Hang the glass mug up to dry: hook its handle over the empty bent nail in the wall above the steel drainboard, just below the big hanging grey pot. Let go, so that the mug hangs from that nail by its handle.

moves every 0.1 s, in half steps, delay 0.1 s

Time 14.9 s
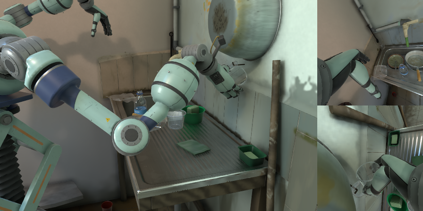C519 R565552472552514584541582461065t514511625i521595627m504588626r488589622e479575398 L432516563500600500450500413096t515512623i521394624m504394625r487393622e339493549

Rt501501500i501500500m500501500r500502500
Rt501501500i501500500m500502500r500503500
Rt501498500i500505499m500505500r500506500
Rt501491500i500509498m500508500r500508500
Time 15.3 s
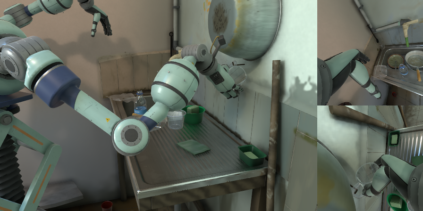C519 R565552472552514584541582461069t514508625i521595627m504589626r488591622e479575398 L432516563500600500450500413096t515512623i521394624m504394625r487393622e339493549

Rt501485499i500511497m500507500r500507500
Rt500489500m500504500r500503500
Rt500495500i500503499m500501500
Rt500501500r500499500
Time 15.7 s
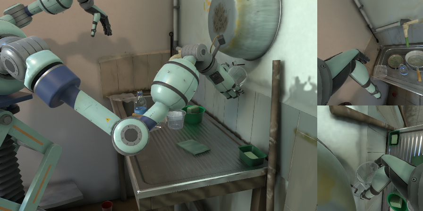C519 R565552472552514584541582461090t515496624i521605624m504597626r487599622e479575398 L432516563500600500450500413096t515512623i521394624m504394625r487393622e339493549

Rr500499500
Rt500501500r500499500
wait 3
Ri500499501
Ri500498501
Ri500498501
Ri500498501
Ri500497501
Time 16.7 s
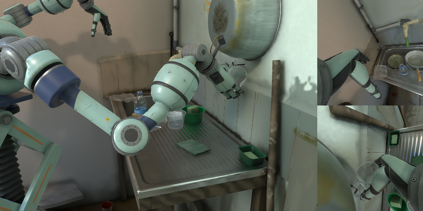C519 R565552472552514584541582461089t515497624i521604625m504597626r488598622e479575398 L432516563500600500450500413096t515512623i521394624m504394625r487393622e339493549

Ri500497500
Ri500497500
Ri500498500
Ri500498500
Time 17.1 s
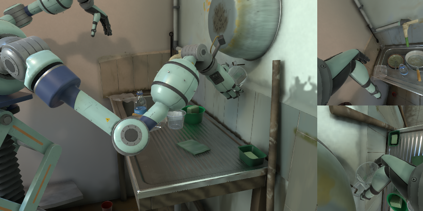C519 R565552472552514584541582461086t515496624i521598626m504597626r488598622e479575398 L432516563500600500450500413096t515512623i521394624m504394625r487393622e339493549

R497498497i500498500
Ri500498500
R494498494
R486498485t500499500i500501500m500501500r500501500
R475498473t500496500i500504500m500504500r500504500
R463498460
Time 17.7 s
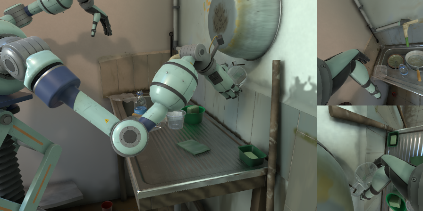C519 R563552470552514584541582461087t515496624i521598626m504598626r488598622e478575398 L432516563500600500450500413096t515512623i521394624m504394625r487393622e339493549

R448498453
R434496452e472522476
R431498462e473520480
R435498474e477518488
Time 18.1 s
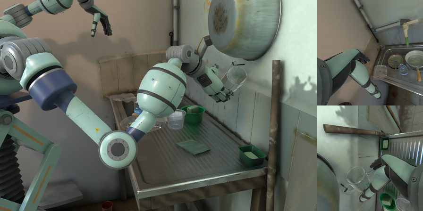C519 R554552462552514584541582461094t515492624i521601626m504601626r487602622e472580392 L432516563500600500450500413096t515512623i521394624m504394625r487393622e339493549

R447498482
R461498489
R477500492 L499498497
hold
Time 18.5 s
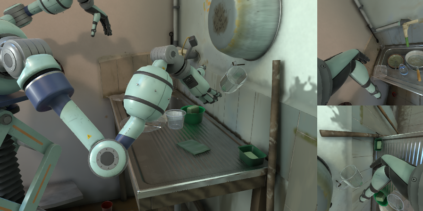C519 R542552458552514584541582461094t515492624i521601626m504601626r487602622e466585389 L432516563500600500450500413096t515512623i521394624m504394625r487393622e339493549

hold
R499498497
hold
hold
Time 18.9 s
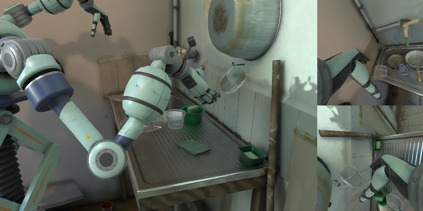C519 R541552458552515584541582461094t515492624i521601626m504601626r487602622e466585389 L432516563500600500450500413096t515512623i521394624m504394625r487393622e339493549

hold
hold
hold
hold
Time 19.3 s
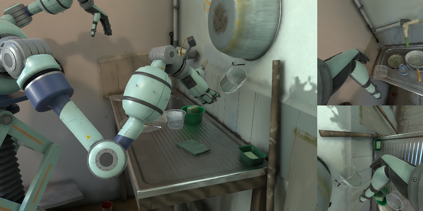C519 R541552458552514584541582461094t515492624i521601626m504601626r487602622e466585389 L432516563500600500450500413096t515512623i521394624m504394625r487393622e339493549

done
